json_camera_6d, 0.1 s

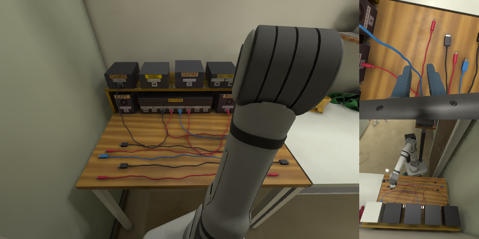R 326 -54 670, 35 63 70, 30 63 -72, 25. Base. Head -21 41. Camera 1359, 0 -76 -66
{"arm": {"position": [0.326, -0.054, 0.670], "rotation": [0.888, -0.459, -0.032, 0.300, 0.630, -0.716], "gripper": 0.025}, "base": [0.000, 0.000, 0.000], "head": [-0.371, 0.715]}

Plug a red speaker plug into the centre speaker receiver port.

{"arm": {"position": [0.381, -0.047, 0.670], "rotation": [0.916, -0.377, -0.138, 0.155, 0.651, -0.743], "gripper": 0.025}, "base": [0.000, 0.000, 0.000], "head": [-0.370, 0.715]}
